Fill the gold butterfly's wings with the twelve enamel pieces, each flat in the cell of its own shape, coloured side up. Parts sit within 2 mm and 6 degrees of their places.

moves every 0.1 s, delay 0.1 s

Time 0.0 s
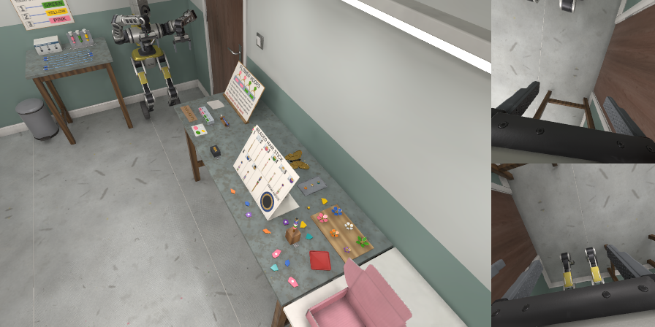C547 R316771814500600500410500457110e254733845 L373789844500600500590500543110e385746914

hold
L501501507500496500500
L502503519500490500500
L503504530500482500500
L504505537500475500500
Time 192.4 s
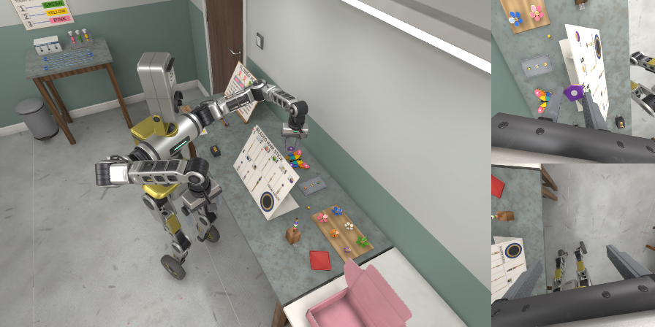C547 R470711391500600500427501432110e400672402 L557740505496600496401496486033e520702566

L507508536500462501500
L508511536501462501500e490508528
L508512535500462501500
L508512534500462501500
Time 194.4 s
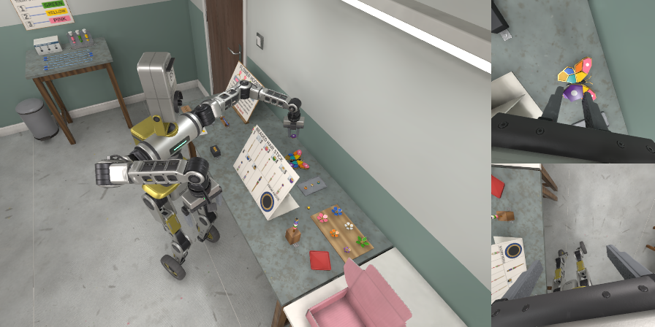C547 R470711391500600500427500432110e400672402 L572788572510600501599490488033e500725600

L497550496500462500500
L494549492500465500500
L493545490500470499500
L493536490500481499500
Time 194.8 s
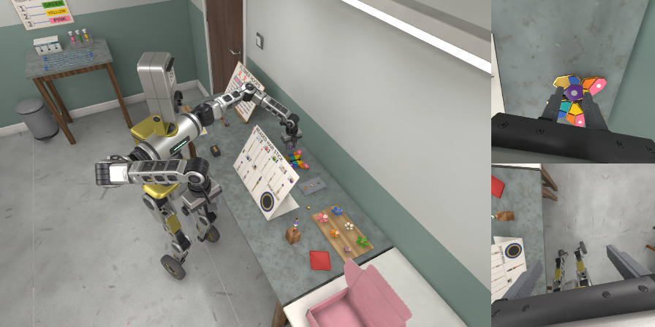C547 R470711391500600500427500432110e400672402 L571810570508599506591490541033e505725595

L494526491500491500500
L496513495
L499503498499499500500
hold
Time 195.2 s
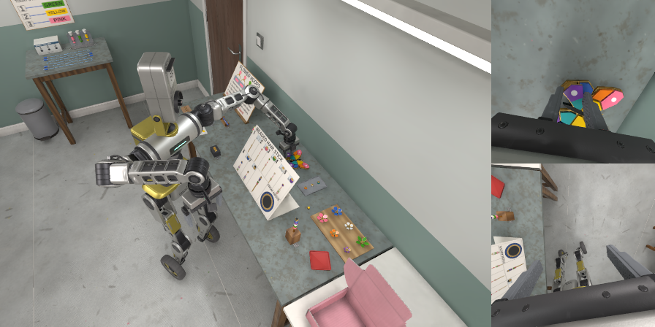C547 R470711391500600500427500432110e400672402 L569819567508599507585490552033e509727591

hold
L499502499
L498505498
L498505498
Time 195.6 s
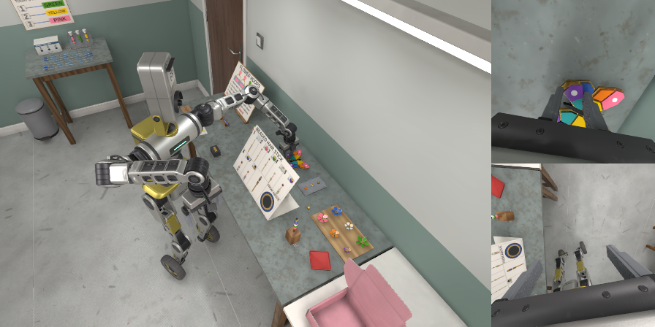C547 R470711391500600500427500432110e400672402 L568820567508599506584490553033e509727591

L498504498
L499503499
L500503500
hold
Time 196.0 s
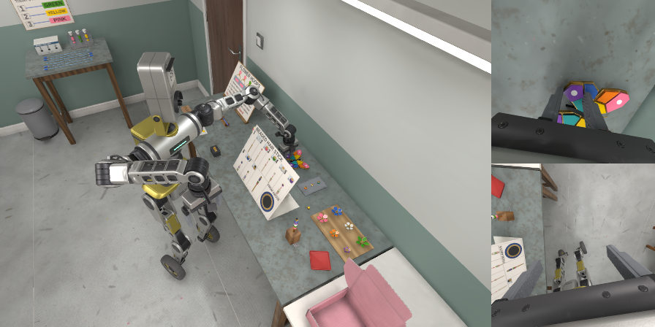C547 R470711391500600500427500432110e400672402 L568822566508599506584490553033e510727590

hold
hold
L500500500501500500510
L500500500501500500505
hold
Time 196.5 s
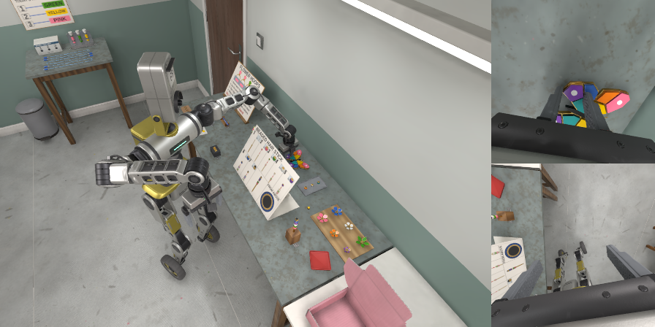C547 R470711391500600500427500432110e400672402 L568822566508599507584490553042e510727590

hold
hold
hold
L500487500499500500500
L499473500498500502500
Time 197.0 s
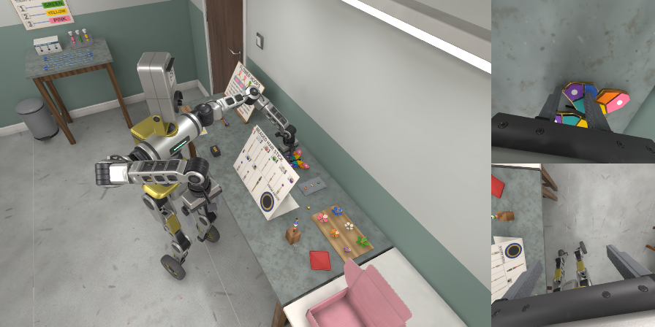C547 R470711391500600500427500432110e400672402 L568821566508599507584490553038e510727590

L498462500496500504500
L498458499495500506540
L498464499496500505540
L499474500498500503540
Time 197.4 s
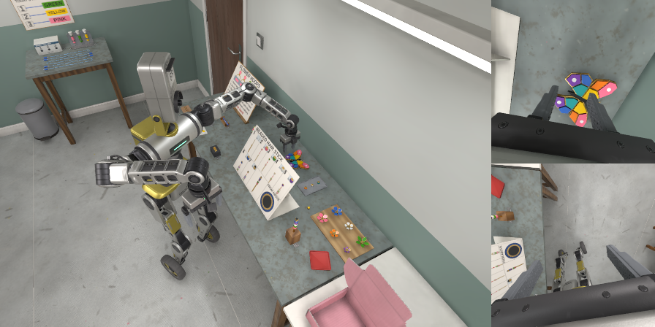C547 R470711391500600500427500432110e400672402 L567804566502600501585498553065e505725595

L500487500499500502532
L500496500
L500500500
hold
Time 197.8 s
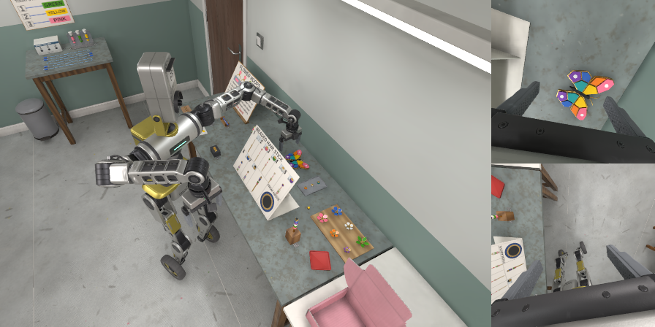C547 R470711391500600500427500432110e400672402 L567799566500600499585501553110e504725596

hold
hold
hold
hold
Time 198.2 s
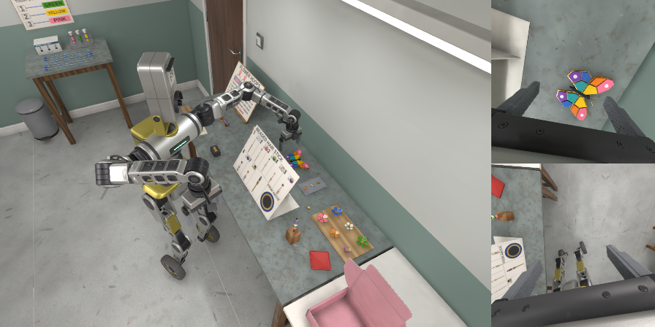C547 R470711391500600500427500432110e400672402 L567799566500600499585501553110e504725596

hold
hold
hold
hold
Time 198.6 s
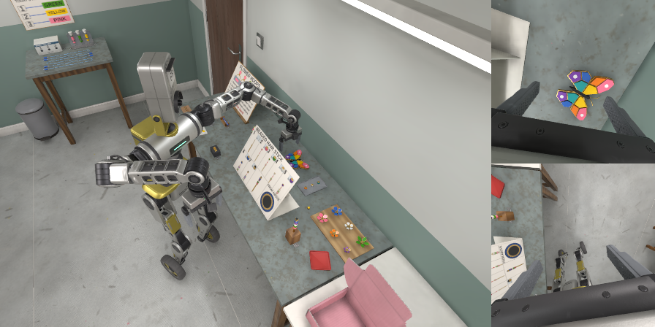C547 R470711391500600500427500432110e400672402 L567799566500600499585501553110e504725596

done
